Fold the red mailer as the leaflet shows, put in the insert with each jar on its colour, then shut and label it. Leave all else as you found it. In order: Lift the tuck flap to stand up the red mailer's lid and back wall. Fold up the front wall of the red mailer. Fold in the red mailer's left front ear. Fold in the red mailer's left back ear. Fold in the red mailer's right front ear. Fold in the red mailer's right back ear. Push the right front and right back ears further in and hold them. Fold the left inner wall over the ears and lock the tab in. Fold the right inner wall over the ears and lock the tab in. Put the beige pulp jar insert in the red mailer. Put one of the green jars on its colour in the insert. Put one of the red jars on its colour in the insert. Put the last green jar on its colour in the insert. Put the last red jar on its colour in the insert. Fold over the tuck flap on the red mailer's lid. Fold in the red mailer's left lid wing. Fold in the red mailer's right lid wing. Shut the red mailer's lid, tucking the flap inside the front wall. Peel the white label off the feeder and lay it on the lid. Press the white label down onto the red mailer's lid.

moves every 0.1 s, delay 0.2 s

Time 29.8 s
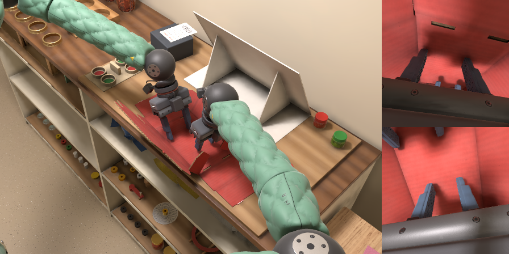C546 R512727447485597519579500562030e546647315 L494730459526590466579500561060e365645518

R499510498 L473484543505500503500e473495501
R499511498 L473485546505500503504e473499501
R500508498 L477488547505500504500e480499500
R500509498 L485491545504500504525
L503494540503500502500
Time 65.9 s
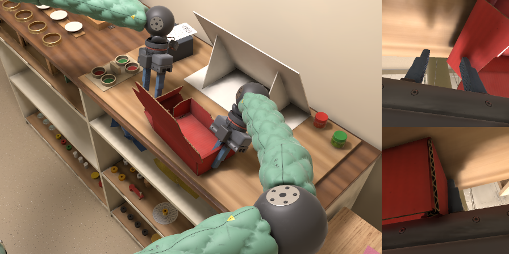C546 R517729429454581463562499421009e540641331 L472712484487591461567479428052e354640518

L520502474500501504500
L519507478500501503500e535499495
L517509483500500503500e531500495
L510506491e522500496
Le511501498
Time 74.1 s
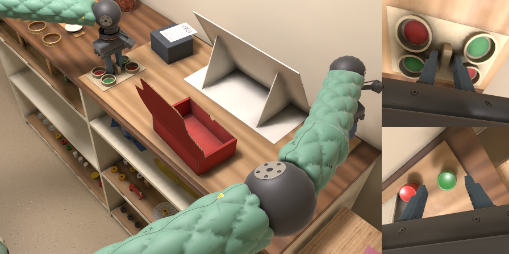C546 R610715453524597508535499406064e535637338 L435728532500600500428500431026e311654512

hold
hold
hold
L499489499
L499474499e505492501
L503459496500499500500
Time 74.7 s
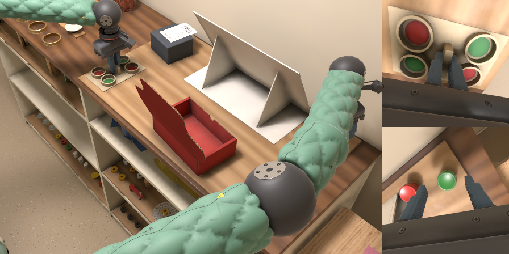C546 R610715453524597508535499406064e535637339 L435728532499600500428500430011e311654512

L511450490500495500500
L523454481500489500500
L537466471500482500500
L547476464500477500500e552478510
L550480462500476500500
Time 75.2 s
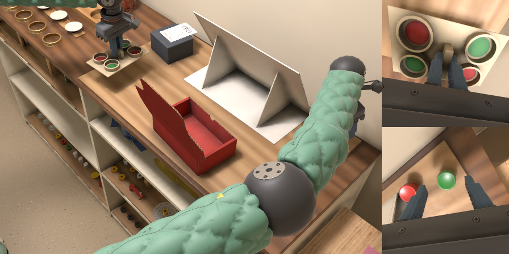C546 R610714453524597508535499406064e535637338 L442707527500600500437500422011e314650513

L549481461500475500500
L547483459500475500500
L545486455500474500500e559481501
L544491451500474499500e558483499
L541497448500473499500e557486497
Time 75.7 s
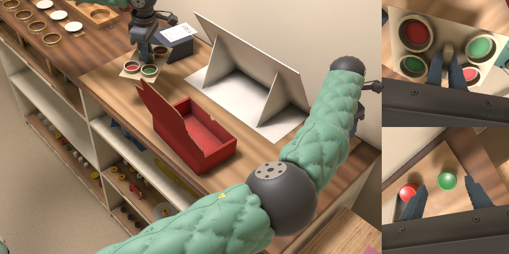C546 R610715454524597508535499406064e535637339 L469698507499600500477500403011e340639517

L537503445500473500500e556488495
L532507445500474500500
L530510444500475499500
L528512443500475499500e554496490
L527512442500475500500e556495487
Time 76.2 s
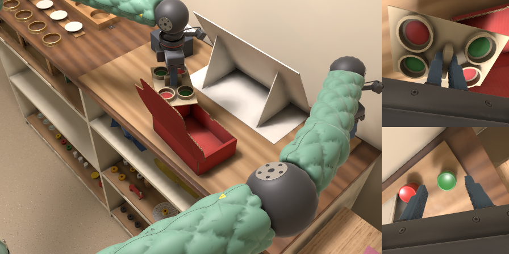C546 R610715453524597508535499406064e535637338 L490700480500600500526500403011e366631515

L524510447500477500500e552496486
L519509458500482500500
L512505474499488499500
L504501488
L500498497500499500500
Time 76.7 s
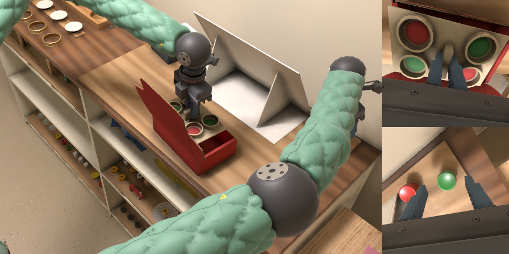C546 R610715453524597508535500406064e535636338 L503706454499600500560501420011e390627510

hold
hold
hold
hold
L499497498
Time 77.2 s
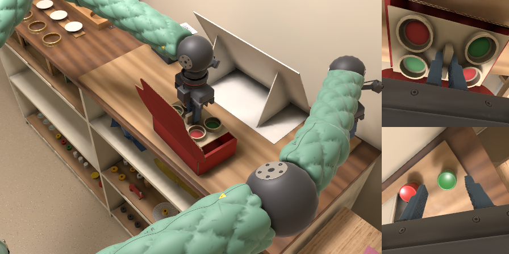C546 R610715453524597508535499406064e535636338 L504707453500600500562500422011e393627509

hold
hold
hold
hold
R500504498 L499511498
R500509498 L498523497
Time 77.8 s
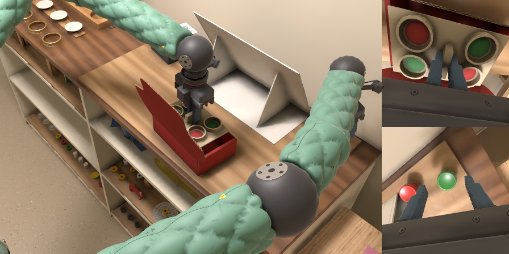C546 R610715453524597508535499406064e535636338 L504706453500600500562500422011e393627509

R501513498 L498531497
R501513498 L499531497e511516500
R500512498 L498527498e511515499
R499511498 L498523497e510514499
R498510498 L498518498
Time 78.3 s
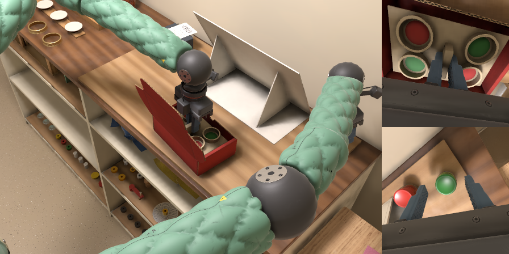C546 R611720453524597508535499406064e535640339 L503718452500600500562500422011e394632510

R498508498 L499512498
R499504498 L499506499
hold
hold
R499498499501500500472 L500499498500500500513
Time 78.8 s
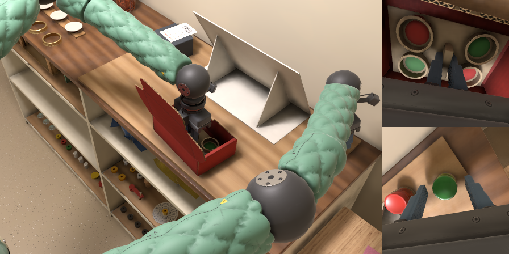C546 R611726453524597508535499406064e536643339 L503728452500600500562500422011e396636510

hold
hold
R499498498
hold
L499498499
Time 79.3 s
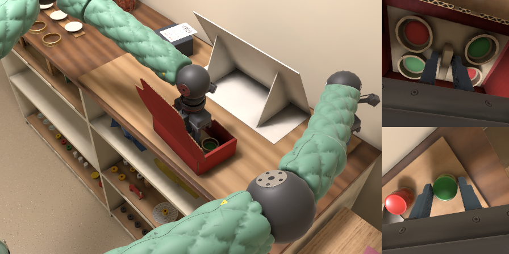C546 R611726453524597509535500406040e536643339 L503728452500600500562500422024e396636510

R499495498 L499495499
R499482498e494503515 L500481499
R496468497 L499466500
R485462494 L496452503499505498500
R471466489 L492444508498512495503e476487505
R455474484 L485447518496523492500e461495510
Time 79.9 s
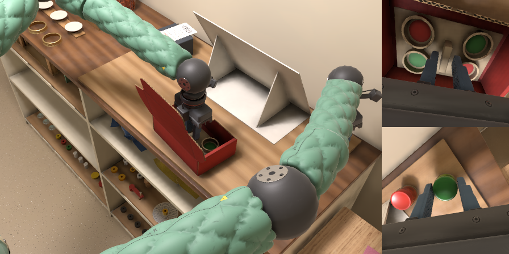C546 R610720453524597509535500406040e535638338 L503721452500600500562500422024e394633510

R444481481 L480453527495532488500e447506514
R440486481 L477461529496536486500
R438488483 L478463528497537484506
R438490485 L478466525499536483500
R437492488e494481496 L478469522501535482500
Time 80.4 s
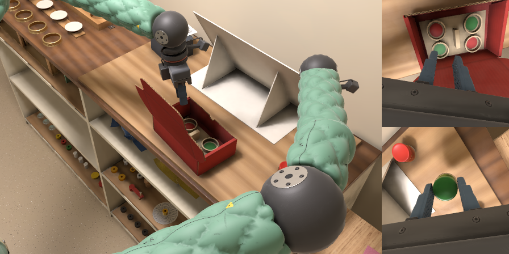C546 R590708446525596510535500406040e537618322 L496697461513599492528488405027e369632515

R436494494 L477473518502535482500e456515502
R435496500 L477476515504534481507
R433500505 L476481511505532479500
R435501509 L475488506505529480500
R436503511 L471499497506525482500
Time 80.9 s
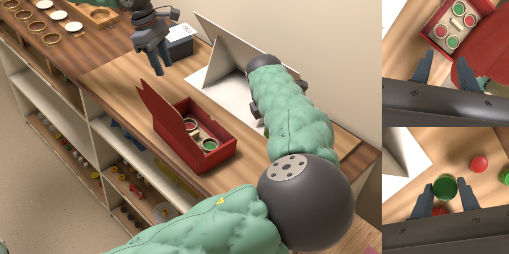C546 R553704440525596509535500406040e534604316 L482680475536590476454494411040e340640517

R439503511e486495531 L467510487506521484500
R450501508 L470516481504513490500
R461500506 L477517480502506496500
R479500503 L488511486500502499500
L497504494
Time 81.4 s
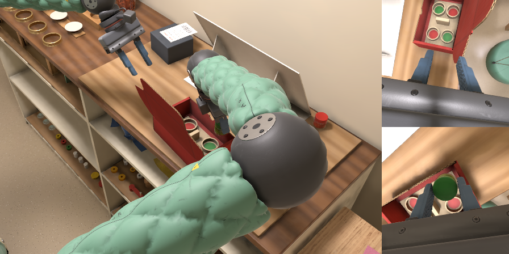C546 R521706445525597509535500406040e527598326 L467682472550580467425521438040e316651513

hold
hold
hold
hold
R498497498
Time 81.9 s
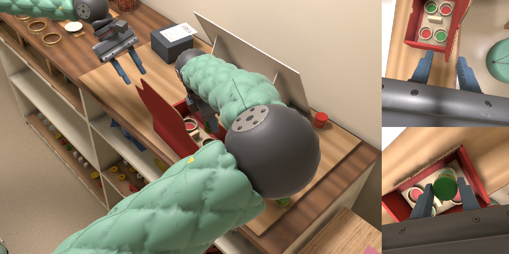C546 R516706446524597509535500406040e525597329 L464685469550580466424521439040e313652513

L499498499
R499498498
L499498498
hold
hold
R500511499
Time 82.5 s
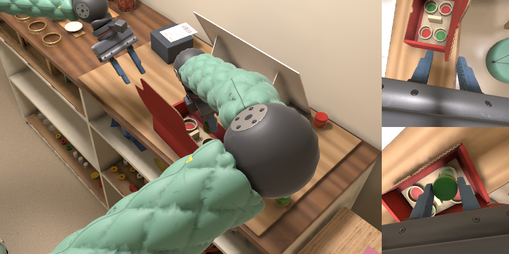C546 R516706446524597509535500406040e525597329 L464685469550580466424521439040e313652513

R501524499
R501530499
R501526499
R501516498
R500505498
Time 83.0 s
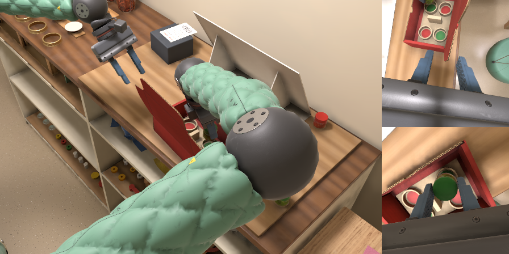C546 R516714447524597509535500406040e527602331 L463685469550580466424521439040e313652513

R499503498
R499507498
R500510499
R500509499e500509510
R499505499
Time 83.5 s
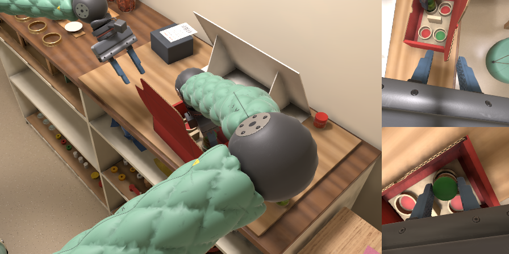C546 R516721446524597509535500406040e527605333 L463685469550580466424521439040e313652512

R499500499500500500513
R499499498
hold
hold
R500496499
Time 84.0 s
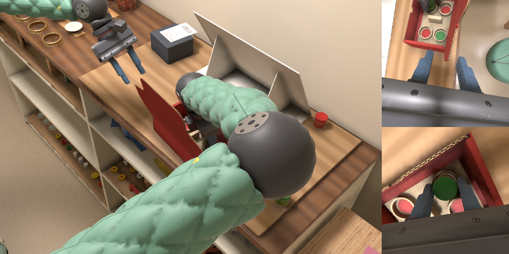C546 R516724446524597509535500406052e527606334 L463685469550580466424521439040e313652512

R500484499
R500469499
R504461497500498500500
R511461495500495500500
R528471491501488501500
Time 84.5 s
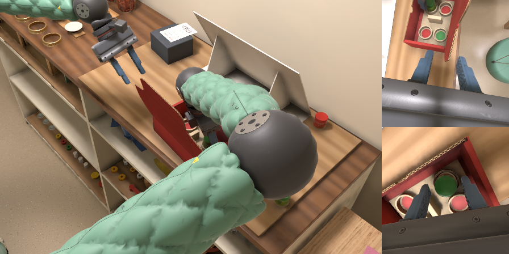C546 R516718447524597509535500406053e527603332 L464685469550580466424521439040e313652512

R544481488501480503500
R555487485501476503500e523525465
R559487485502474502504e522528466
R560486487503473501500e521532468
R559489491504472501500e519536476
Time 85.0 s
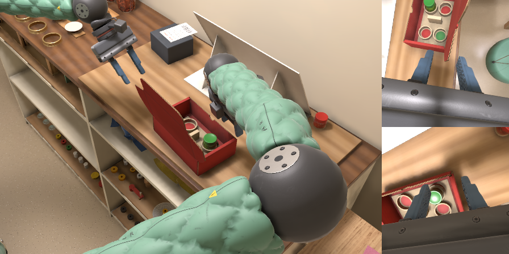C546 R533704443518597515558502419053e534605316 L464685469550580466424521439040e313652513

R560493500505471500500
R558499510505470499507
R556507520506470498500
R551512529507471498500
R546516536508473497500
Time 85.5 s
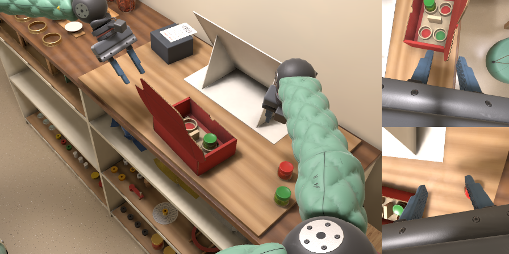C546 R565700442505596528591508459064e544622303 L463685469550580466424521439040e312652512

R541517539508475496500
R538517539508477496500
R535516538508479496500
R529514532507482496500
R522511525506485496500
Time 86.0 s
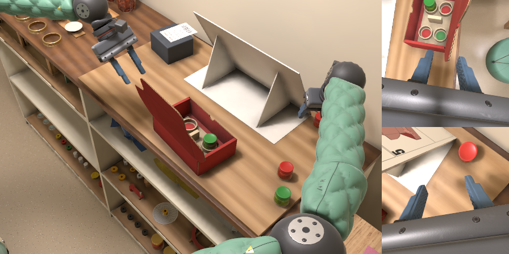C546 R590709461492592539600506507064e543647323 L464685469550580466424521439040e312652512

R512505514504491497500
R502500504502497498500
R498496499
hold
R497499500
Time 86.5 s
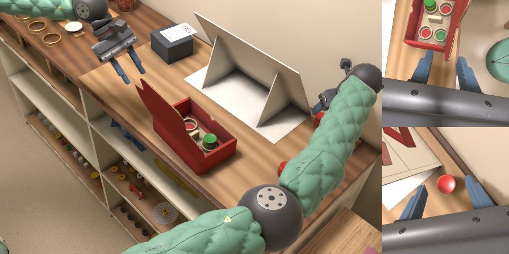C546 R601715472486588544596501528064e535658342 L464685469550580466424521439040e313652512

R497508500 L500499500
R497519499
R497524498
R498522498
R499512498
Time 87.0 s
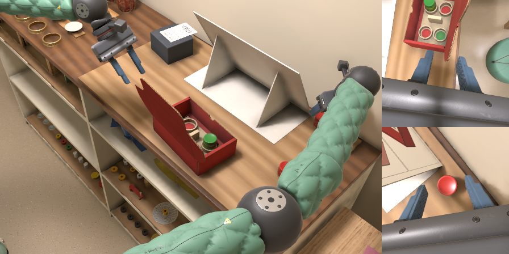C546 R600718473487588545596500528064e535660343 L463685469550580466424521439040e312652512

R498504497500500500472
hold
hold
R499498498
hold
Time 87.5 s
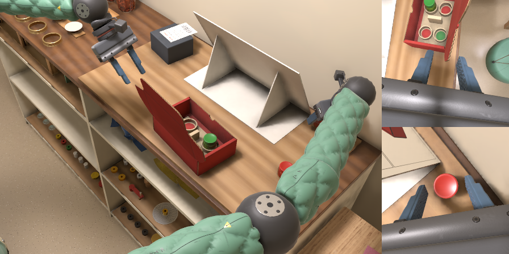C546 R600725472487588545596500528056e535664343 L463685469550580466424521439040e312652512

hold
R499497498
R499484498
R497468497500499499500
R489460488499493497500
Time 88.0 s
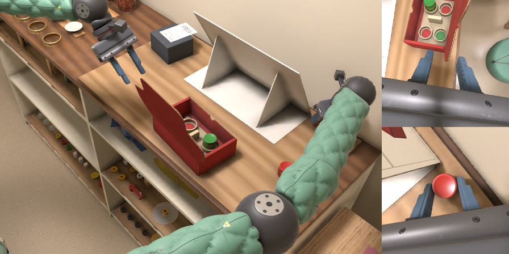C546 R600725473486589544596500528040e535664343 L464685469550580466424521439040e313652512

R478462477496484494500e506476483
R467469465494475492500e510474475 Le507497502
R458473458492468491500
R453477453491463491500
R454480454491463493500
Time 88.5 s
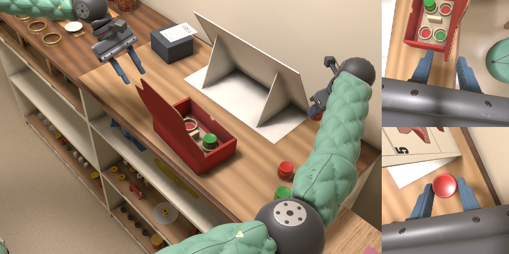C546 R590708462485592535584493553040e540651331 L464685469550580466424521439040e313652512

R452481457492462495500
R451484461492462497500
R448488468492461499500e500492497
R444493476492461501500e498495507
R440498486493461503500e496499515
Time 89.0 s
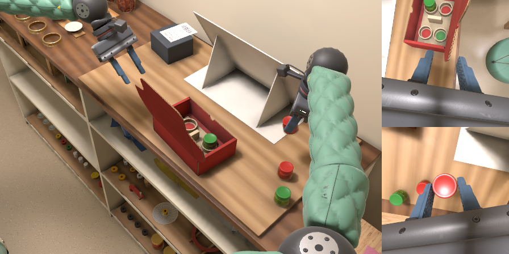C546 R565699440481598510531496595040e546639311 L463685469550580466424521439040e312651512

R437502494493461505500
R436507500494461507500
R434510505494461509500
R433511507494462511500e489517544
R435510508495464513500e487517546
